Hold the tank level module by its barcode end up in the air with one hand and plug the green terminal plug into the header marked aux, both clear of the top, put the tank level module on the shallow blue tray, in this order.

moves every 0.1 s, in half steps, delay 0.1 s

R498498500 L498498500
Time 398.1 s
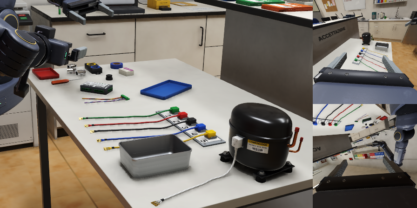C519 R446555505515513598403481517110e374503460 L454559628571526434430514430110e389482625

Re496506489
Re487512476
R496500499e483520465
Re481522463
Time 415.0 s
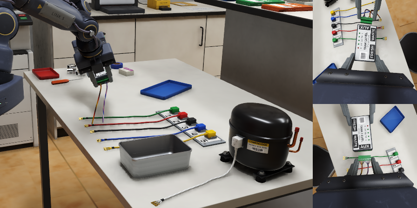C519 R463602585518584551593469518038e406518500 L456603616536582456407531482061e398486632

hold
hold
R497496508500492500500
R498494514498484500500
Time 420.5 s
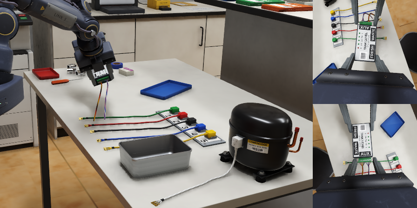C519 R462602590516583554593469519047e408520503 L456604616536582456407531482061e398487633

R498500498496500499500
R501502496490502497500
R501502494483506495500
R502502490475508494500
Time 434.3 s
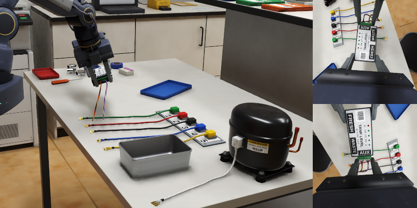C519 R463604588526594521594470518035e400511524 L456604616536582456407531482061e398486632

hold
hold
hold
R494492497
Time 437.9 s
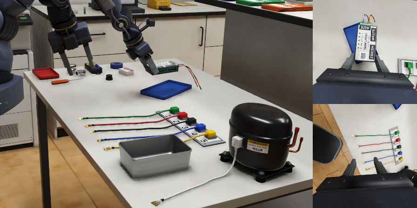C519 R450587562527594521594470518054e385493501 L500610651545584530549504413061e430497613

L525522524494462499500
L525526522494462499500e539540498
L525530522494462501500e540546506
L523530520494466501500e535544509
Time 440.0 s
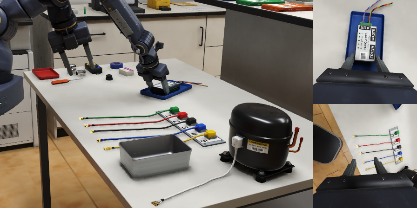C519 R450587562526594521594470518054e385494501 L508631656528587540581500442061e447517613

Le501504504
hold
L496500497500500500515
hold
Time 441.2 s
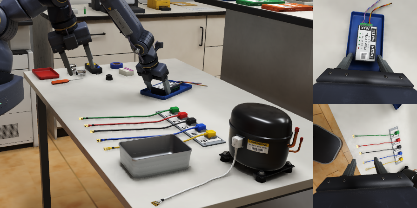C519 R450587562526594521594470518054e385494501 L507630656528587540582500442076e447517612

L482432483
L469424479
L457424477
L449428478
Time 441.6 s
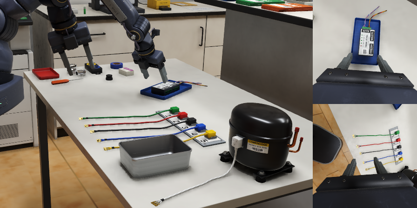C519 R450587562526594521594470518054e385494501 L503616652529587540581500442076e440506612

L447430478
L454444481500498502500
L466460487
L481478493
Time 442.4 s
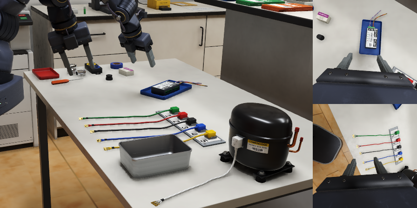C519 R450587562526594521594470518054e385494501 L492602648528587540582500442076e424492611

hold
hold
hold
hold
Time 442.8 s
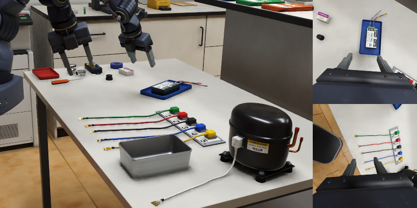C519 R450587562526594521594470518054e385494501 L492602648528587540582500442076e424492612

hold
hold
hold
hold
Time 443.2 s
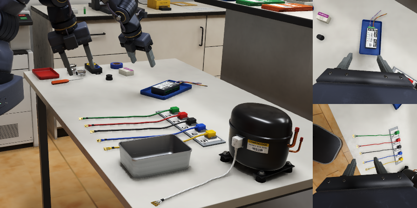C519 R450587562526594521594470518054e385494501 L492602648528587540582500442076e424492611

done
